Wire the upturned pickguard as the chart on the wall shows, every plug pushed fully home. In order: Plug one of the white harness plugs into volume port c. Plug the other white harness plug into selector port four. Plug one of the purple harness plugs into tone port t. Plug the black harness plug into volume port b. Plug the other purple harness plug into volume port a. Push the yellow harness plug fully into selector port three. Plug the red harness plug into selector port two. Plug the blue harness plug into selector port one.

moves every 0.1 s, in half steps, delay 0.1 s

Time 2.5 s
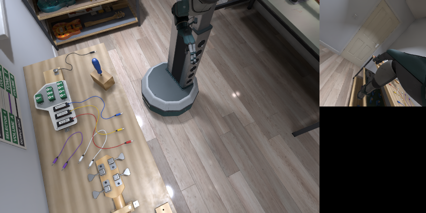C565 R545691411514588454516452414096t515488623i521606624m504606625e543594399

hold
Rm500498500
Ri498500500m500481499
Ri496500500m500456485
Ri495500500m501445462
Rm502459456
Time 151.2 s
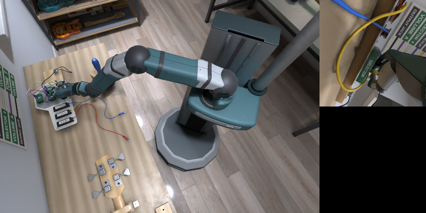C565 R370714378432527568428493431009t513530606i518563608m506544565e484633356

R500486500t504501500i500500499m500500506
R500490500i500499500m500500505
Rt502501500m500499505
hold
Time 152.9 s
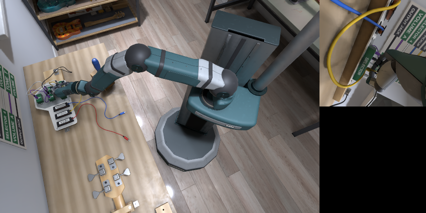C565 R370712378432527568428493431000t518536605i519556607m506543570e485631356

Rm500500497
Rt502518489i504483487m500500497
hold
R500504500m500500497
R500508500
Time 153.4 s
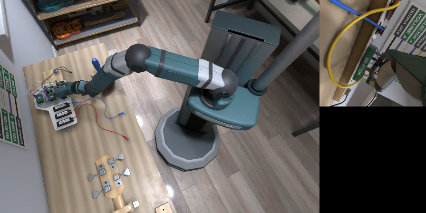C565 R370712378432527568428493431000t518536606i519555608m507543566e485631356

R500512500
R500516500m500501498
R500518500
R501518501
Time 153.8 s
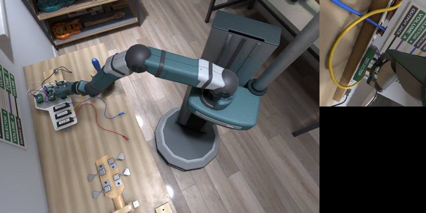C565 R370713378432527568428493431000t516536606i519555608m507544563e484632356

R501518501
R501520501
hold
hold
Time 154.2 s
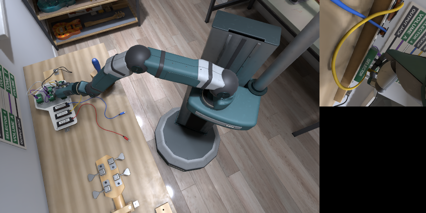C565 R370713378431527568428492431000t515537605i519556608m507544563e484633356

R501510501t502509495i502490494
R501502501t500499500i500499500
Rt500498500i500502500
Rt500495501i500504500
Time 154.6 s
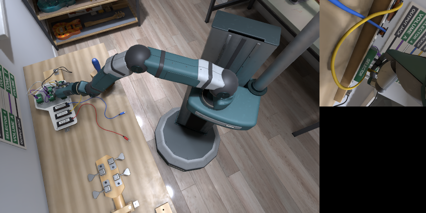C565 R370713378432527568428493431000t515536605i518556608m507544563e485632356

R499502501t501493500i499509499m500499503
Rt502494501i499509499m500499506
R500498500t502498500i499506499
R501498499i500501500m500500506
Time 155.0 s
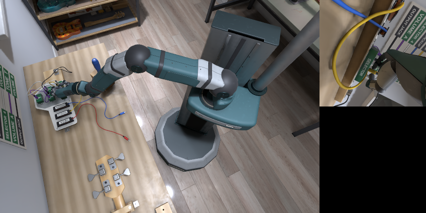C565 R370714378432527568428493431010t516529606i518565607m507543567e484632356

R502500496m500500506
R503504494
R504506493i500499500
R504506496m500500501
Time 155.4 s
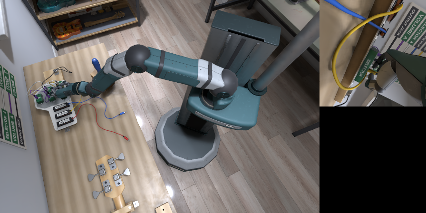C565 R370714378432527568428493430010t517530606i518565608m507543573e484632356

R503506497500500500500
R501508499
R499506501
R496502504
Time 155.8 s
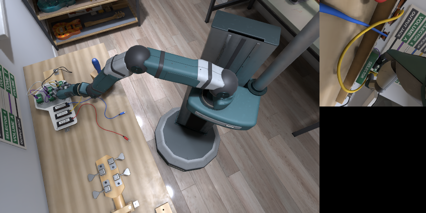C565 R371716377431527567429493430009t517530606i518565607m507543574e484633356

R494502506t501500501
R493502507
R491502508
R491502508500500500500t502499501
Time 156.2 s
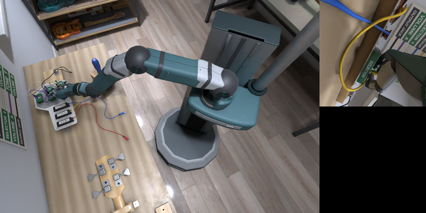C565 R370716378432527568428493431009t517529606i518565607m507543574e484634356

R493502507
R491502505500500500500m500501501
R490502507
R500502500m499501502
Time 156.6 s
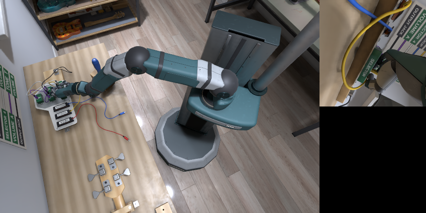C565 R369716379432527568428493431010t517529606i518565607m507543573e484635357

hold
Rm499500503
hold
hold
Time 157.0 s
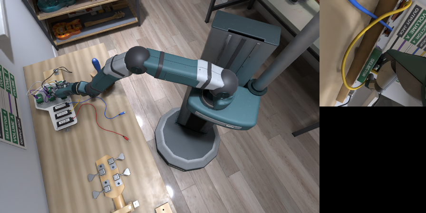C565 R369715379432527568428493431010t517529607i518565607m506543574e484634357

Rm500501502
Rt502500500
R499500501t501503499i500498499m501500500
R500496500499500501500t501506498i501495498m501500497
R500492497t501509496i501492497
R500490497t501507497i501494498m500500497
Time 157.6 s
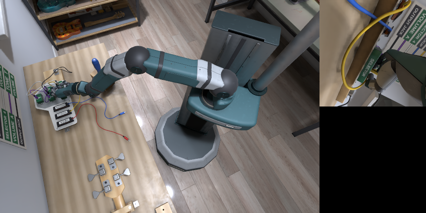C565 R369715379432527568428493431005t518533606i518562606m507543572e484634357

R501492499t499497501i499503502m500500502
R501492499t499494503i499505503
R500494500t499494503i499505503
Rt500497501i500502501m499500502
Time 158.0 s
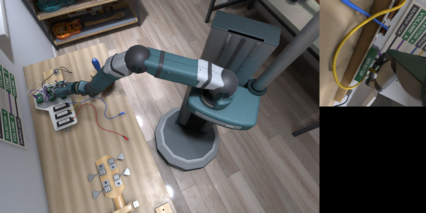C565 R369713379432527568428492431006t517531606i518563608m507543573e484632356

Rt501500500
Rt500501499i500499499
Rt500505500i500494500
Rt500505500
Ri501495500
